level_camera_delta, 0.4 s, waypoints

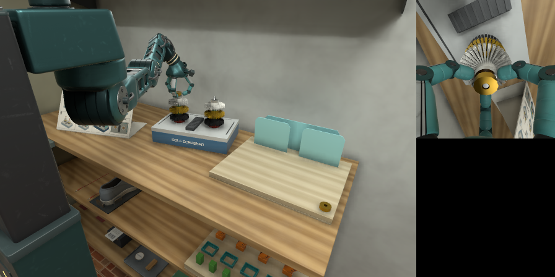R -138 362 1142, 0 100 0, -94 0 -34, 38, tips 0 -28 136, 24 14 136, -24 14 137. Base. Camera 1366, 0 45 89, 100 0 0

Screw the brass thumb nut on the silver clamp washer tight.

R501500500500435500492t500505500i496498500m504498500 B500500500
